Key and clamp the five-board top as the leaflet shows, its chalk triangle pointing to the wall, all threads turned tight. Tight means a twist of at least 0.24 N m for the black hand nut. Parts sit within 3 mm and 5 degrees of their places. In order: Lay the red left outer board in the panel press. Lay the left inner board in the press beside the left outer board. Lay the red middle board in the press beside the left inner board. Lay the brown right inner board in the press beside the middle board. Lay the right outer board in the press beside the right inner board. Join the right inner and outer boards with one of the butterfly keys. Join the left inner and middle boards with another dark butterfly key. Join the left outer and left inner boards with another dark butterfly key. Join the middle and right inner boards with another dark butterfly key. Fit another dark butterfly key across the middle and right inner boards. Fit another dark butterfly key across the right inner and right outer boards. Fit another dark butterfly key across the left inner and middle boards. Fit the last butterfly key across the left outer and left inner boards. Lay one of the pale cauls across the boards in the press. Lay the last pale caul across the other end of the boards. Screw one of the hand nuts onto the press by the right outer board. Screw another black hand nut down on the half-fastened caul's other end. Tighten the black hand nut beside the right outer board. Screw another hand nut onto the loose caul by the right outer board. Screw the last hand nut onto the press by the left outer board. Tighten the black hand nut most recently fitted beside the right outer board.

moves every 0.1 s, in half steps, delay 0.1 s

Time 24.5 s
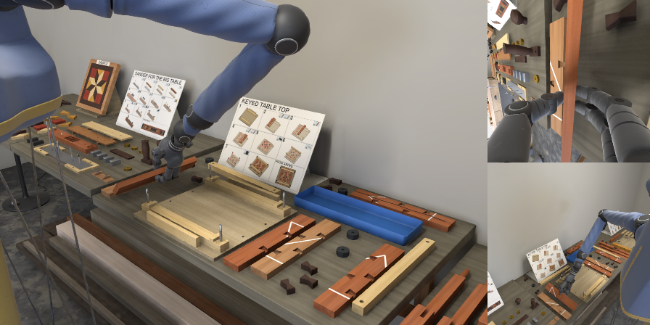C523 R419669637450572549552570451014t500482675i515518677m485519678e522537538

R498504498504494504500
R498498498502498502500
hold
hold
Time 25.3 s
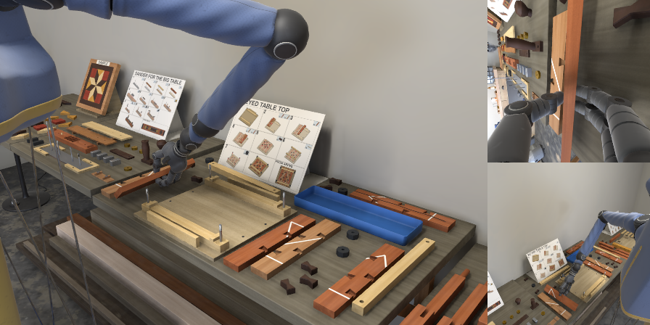C523 R419671637446569549552573455014t500482675i515518677m485518678e522538538

Rt500526488i500477491m500476490
hold
hold
R496504498500498502500
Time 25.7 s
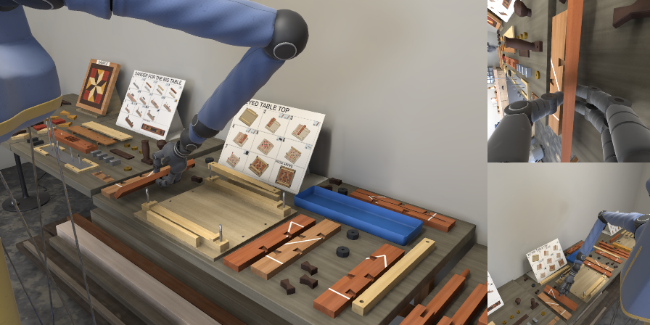C523 R419671637446569549552573455014t500482675i515518678m485518678e522538538

R496514498
R496514498
R498508498t500520491i500482493m500482493
Rt500507498i500494498m500494498
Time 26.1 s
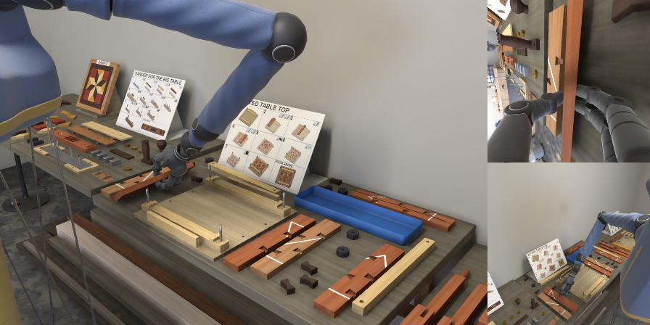C523 R418675637445568548552573455014t500482676i515518678m485519678e521540540

Rt500499500i500501500m500501500
Rt500498500i500502500m500502500
hold
hold
